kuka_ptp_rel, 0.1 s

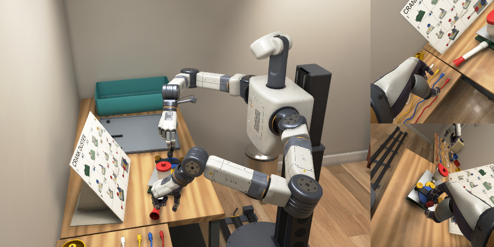R joints 86 47 -79 114 94 -62 -5, 476 -76 125, -1 -1 -100, 32 95 -1, 36, tips 15 22 124, 24 73 126, 6 72 125, -10 40 63, -22 40 56. L joints 71 70 -57 99 83 -69 5, 572 363 140, -1 0 -100, -93 37 1, 25, tips 15 -19 125, 15 -75 126, 6 -44 74, -10 -40 66, -21 -39 60. Torso joints 606. Base. Camera 676 1303 926, -16 -88 -45, -98 20 -2

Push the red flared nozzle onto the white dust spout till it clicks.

R: PTP_REL {A1 0.09, A2 -0.02, A3 0.07, A4 -0.02, A5 0.09, A6 -0.09, A7 0.01}
R: GRIP(36.2)
R: SET_ring({ring_x 0.1, ring_y -0.1, ring_z 1.0})
L: GRIP(25.3)
